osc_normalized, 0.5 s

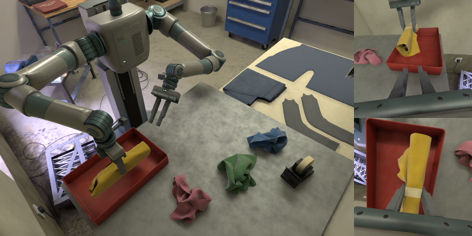R 611 -459 113, 0 0 -100, 100 0 0, 43. L 534 -205 112, 25 -80 -55, -95 -30 0, 30. Base. Camera 1131 -593 887, -51 45 -73, 70 71 -5

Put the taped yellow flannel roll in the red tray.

[-0.131, -0.007, 0.095, 0.000, 0.002, 0.014, 0.48, 0.000, 0.000, 0.000, 0.000, 0.000, 0.000, 0.53, 0.000, 0.000, 0.000]
